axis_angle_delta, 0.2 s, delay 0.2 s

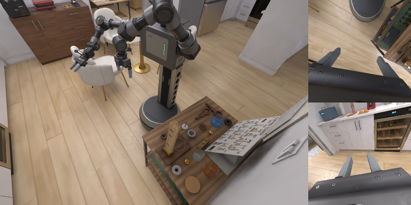R 612 -532 193, 94 10 -33, 10 -99 0, 44. L 452 -15 339, 1 0 -100, 0 100 0, 110. Base. Camera 917 641 953, -50 -41 -77, -65 76 2

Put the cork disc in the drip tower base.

right position: 0.6 0.2 -0.3; rotation: -0.11 0.99 -0.07 0.3
left position: 0.5 0.2 -0.3; rotation: -0.21 0.98 0.04 0.4
base: 9.4 0.5 6.4
